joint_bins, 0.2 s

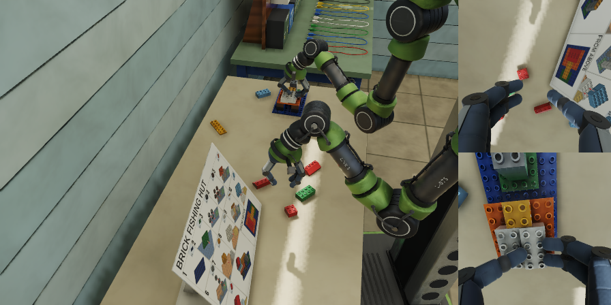R joints 57 1 117 25 -86 145, 346 -547 812, -1 1 -100, -96 29 1, 18, tips 0 -18 129, 12 17 130, -12 17 130. L joints -29 8 129 -19 -101 -160, 455 50 920, -1 0 -100, 100 1 -1, 35, tips 0 27 145, 12 -25 147, -12 -25 147. Torso joints 540. Base. Camera 575 803 1724, 3 -74 -67, -100 -1 -4

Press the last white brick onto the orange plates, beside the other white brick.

129 127 127 130 131 126 6 128 128 128 128 128 128 128 128 128 128 128 128 128 128 128 70 128 128 128 128 128 128 128 128 128 128 128 128 128
